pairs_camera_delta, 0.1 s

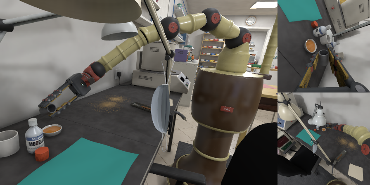R -333 59 564, -46 62 -64, -41 -79 -46, 36. Camera 313, 8 -96 -28

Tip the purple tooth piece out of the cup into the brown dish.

position x=+0 y=+0 z=-1 rotation rx=+0.3 ry=-0.3 rz=+0.3 grip=-10
